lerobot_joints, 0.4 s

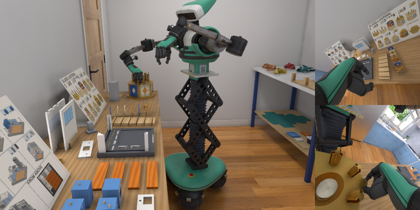R joints 82 29 -92 79 120 -74 -83, 440 -27 126, 1 1 -100, -58 81 0, 5, tips 12 32 123, 16 60 125, 7 45 63, -10 43 56, -22 42 51. L joints 117 100 -92 117 81 -79 25, 399 448 333, -2 0 -100, -99 -15 2, 15, tips 15 -26 124, 15 -68 125, 7 -43 74, -10 -40 66, -21 -39 60. Torso joints 369. Base. Camera 822 1744 513, -27 -92 -30, -96 29 -2
{"right_j1.pos": 82.1, "right_j2.pos": 29.3, "right_j3.pos": -91.8, "right_j4.pos": 79.5, "right_j5.pos": 120.2, "right_j6.pos": -74.3, "right_j7.pos": -82.9, "right_grip.pos": 5, "right_thumb_x.pos": 11.5, "right_thumb_y.pos": 32.5, "right_thumb_z.pos": 123.5, "right_index_x.pos": 16.2, "right_index_y.pos": 60.0, "right_index_z.pos": 124.7, "right_middle_x.pos": 6.6, "right_middle_y.pos": 45.3, "right_middle_z.pos": 62.8, "right_ring_x.pos": -10.4, "right_ring_y.pos": 42.6, "right_ring_z.pos": 55.8, "right_little_x.pos": -22.0, "right_little_y.pos": 42.0, "right_little_z.pos": 51.0, "left_j1.pos": 116.6, "left_j2.pos": 99.8, "left_j3.pos": -92.1, "left_j4.pos": 116.6, "left_j5.pos": 81.1, "left_j6.pos": -79.5, "left_j7.pos": 25.1, "left_grip.pos": 15, "left_thumb_x.pos": 14.9, "left_thumb_y.pos": -26.0, "left_thumb_z.pos": 124.0, "left_index_x.pos": 15.1, "left_index_y.pos": -68.2, "left_index_z.pos": 125.3, "left_middle_x.pos": 6.6, "left_middle_y.pos": -43.3, "left_middle_z.pos": 74.1, "left_ring_x.pos": -9.6, "left_ring_y.pos": -40.1, "left_ring_z.pos": 65.8, "left_little_x.pos": -21.5, "left_little_y.pos": -39.3, "left_little_z.pos": 59.7, "t1.pos": 369.2, "forward.pos": 0.0, "left.pos": 0.0, "turn_left.pos": 0.0}

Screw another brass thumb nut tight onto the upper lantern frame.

{"right_j1.pos": 81.9, "right_j2.pos": 29.7, "right_j3.pos": -91.4, "right_j4.pos": 80.1, "right_j5.pos": 119.9, "right_j6.pos": -74.0, "right_j7.pos": -81.8, "right_grip.pos": 0, "right_thumb_x.pos": 19.1, "right_thumb_y.pos": 62.9, "right_thumb_z.pos": 111.6, "right_index_x.pos": 21.5, "right_index_y.pos": 31.1, "right_index_z.pos": 112.0, "right_middle_x.pos": 6.5, "right_middle_y.pos": 45.0, "right_middle_z.pos": 62.9, "right_ring_x.pos": -10.6, "right_ring_y.pos": 42.9, "right_ring_z.pos": 55.5, "right_little_x.pos": -21.6, "right_little_y.pos": 41.9, "right_little_z.pos": 50.9, "left_j1.pos": 116.7, "left_j2.pos": 100.1, "left_j3.pos": -92.0, "left_j4.pos": 116.9, "left_j5.pos": 81.1, "left_j6.pos": -79.6, "left_j7.pos": 25.1, "left_grip.pos": 16, "left_thumb_x.pos": 15.1, "left_thumb_y.pos": -26.9, "left_thumb_z.pos": 124.0, "left_index_x.pos": 14.9, "left_index_y.pos": -67.8, "left_index_z.pos": 125.3, "left_middle_x.pos": 6.5, "left_middle_y.pos": -43.4, "left_middle_z.pos": 74.3, "left_ring_x.pos": -9.6, "left_ring_y.pos": -39.3, "left_ring_z.pos": 65.0, "left_little_x.pos": -21.7, "left_little_y.pos": -39.4, "left_little_z.pos": 59.3, "t1.pos": 369.3, "forward.pos": 0.0, "left.pos": 0.2, "turn_left.pos": 0.0}
